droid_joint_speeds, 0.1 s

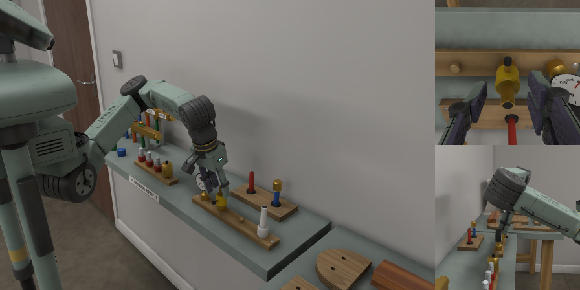R joints -26 114 69 128 76 95 78, 537 -244 94, 31 -1 -95, 6 100 1, 46. Torso joints 591. Camera -35 -783 542, 67 64 -37, 69 -72 1

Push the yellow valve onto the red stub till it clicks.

[0.01, -0.11, 0.27, 0.08, 0.25, -0.15, -0.02, 0.61, 0.001]
